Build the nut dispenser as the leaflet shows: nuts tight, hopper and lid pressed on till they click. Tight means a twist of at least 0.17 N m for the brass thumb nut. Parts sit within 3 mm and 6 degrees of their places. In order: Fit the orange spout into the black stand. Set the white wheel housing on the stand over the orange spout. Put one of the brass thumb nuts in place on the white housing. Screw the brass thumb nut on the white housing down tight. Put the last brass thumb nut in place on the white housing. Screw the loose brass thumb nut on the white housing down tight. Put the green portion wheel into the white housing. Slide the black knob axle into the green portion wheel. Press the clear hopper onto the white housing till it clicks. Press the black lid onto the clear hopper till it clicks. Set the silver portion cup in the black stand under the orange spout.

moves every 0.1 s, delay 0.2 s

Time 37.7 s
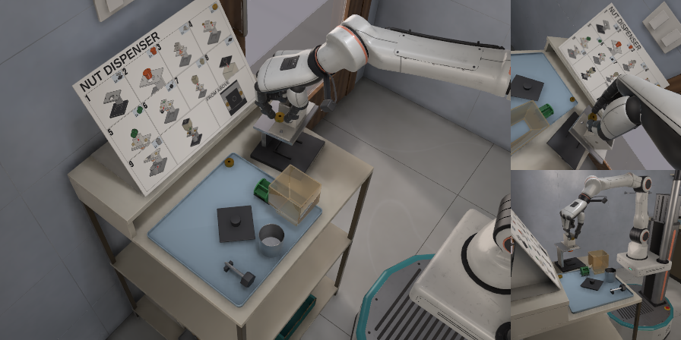C553 R516739461503599513403500526007t521547676i522586678m509564589r486561579l469559572e641669406

R501505500
hold
hold
hold
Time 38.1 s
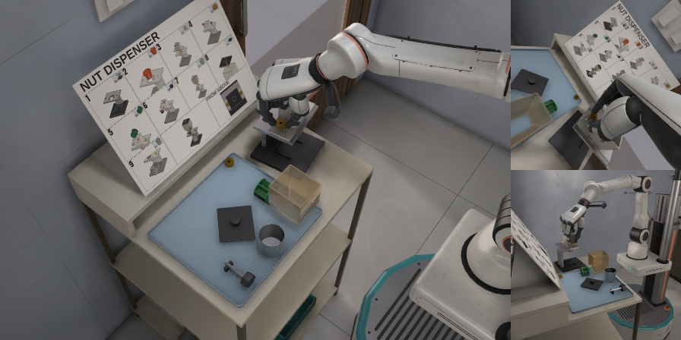C553 R517743461504599513403500524007t520546676i522586678m509564589r485561579l469559572e641669407

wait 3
R501501499
R502502498
R502503498
R501502499
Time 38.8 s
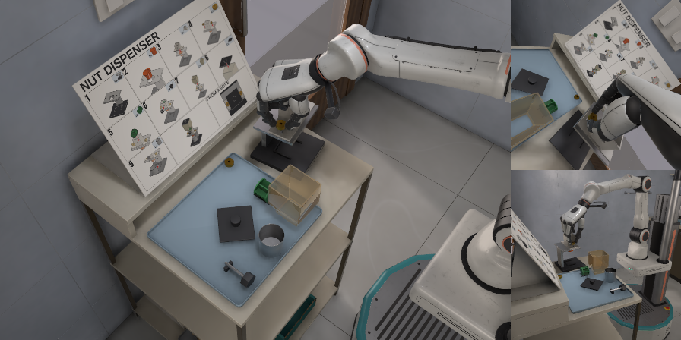C553 R517744461504599512403501524007t520546676i522586678m509564589r485561579l469559572e641669406

hold
hold
R502499500
hold
R501499500
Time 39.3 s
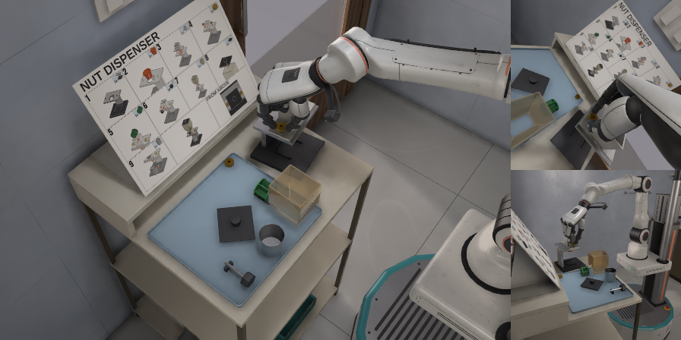C553 R517745461504599512403500524007t520546676i522586678m509564589r485561579l469559572e641669406

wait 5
R501500500
R501501500t501509498
hold
R501501500
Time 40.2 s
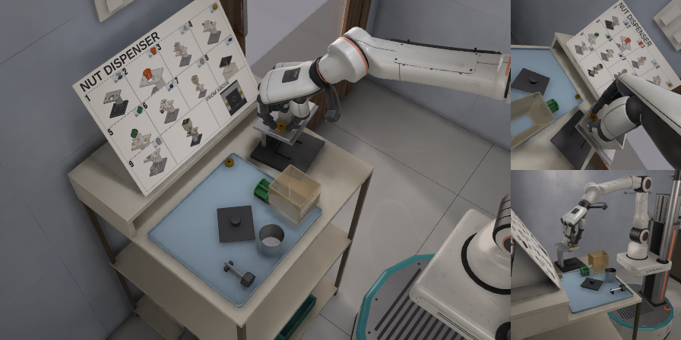C553 R517745461504599513403500524007t520546676i522586678m509564589r485561579l469559572e641669406

hold
R501501500
R501501500
R501501500
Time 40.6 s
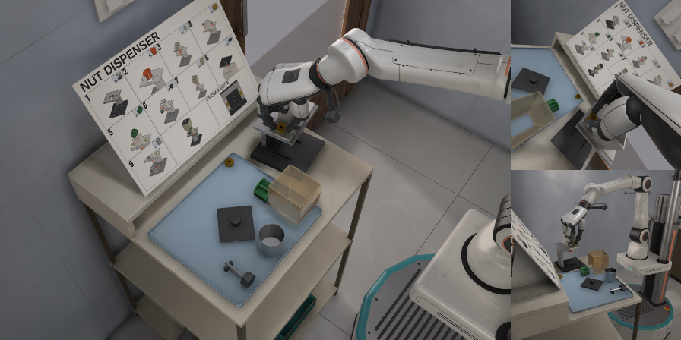C553 R517746461504599513403500524008t520546676i522586678m509564589r485561579l469559572e641669406

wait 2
R501500500t501505499i501496499
Rt501500500i500499500l500500501
Rt500499500i500501500l500500501
Rt500498500i500502500l501500500
Rt500498500i500502500l501500500
Rt500497500i499503500
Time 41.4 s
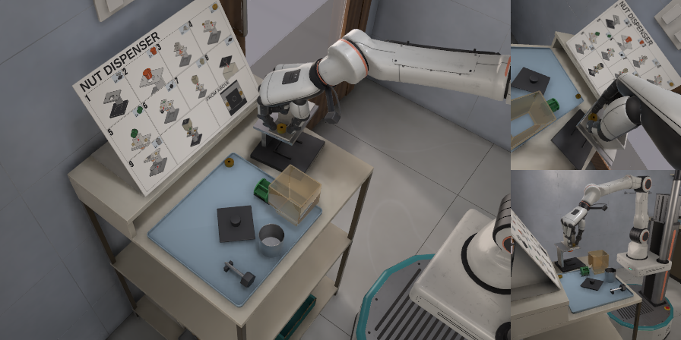C553 R517746461504599512403501524011t520544676i522588678m509564589r485561579l469559573e641669406

Rt500496500i499505500m500498506r500498505l501498503
Rm500499505l500499505
Rt501499500m500498511r500498510l501498507
Rt501500500m500500507r500499507l501499503
R501499502497500500500m500501506r500500505l501500502
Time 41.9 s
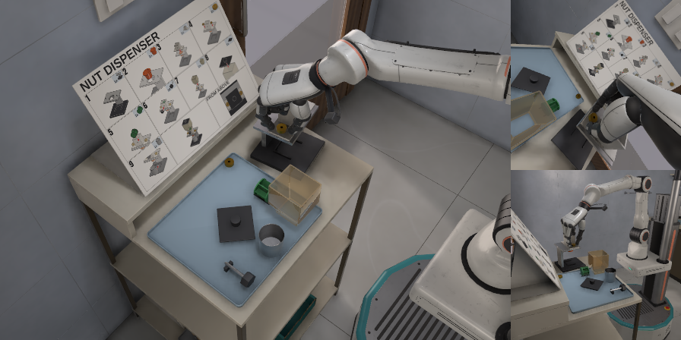C553 R517746461504599512403501524017t520540676i521593678m509563594r485559584l468558577e641669406

R501500505492500500500m500500503r500500503l500500502
R501501506491499501500m500500503r500500503
R501500504495499501500m500500503l500500502
Rm500500503r500499502l501500502
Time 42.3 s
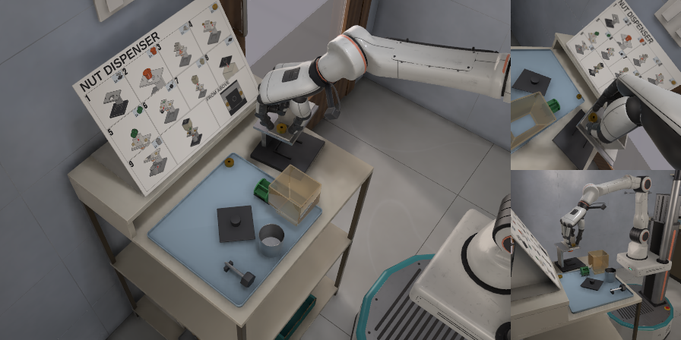C553 R517747461504600505403503524016t521540676i521594678m509562601r485558591l469557581e639670408

Rm500500503
hold
Rl501499501
hold
R502500499l501499501
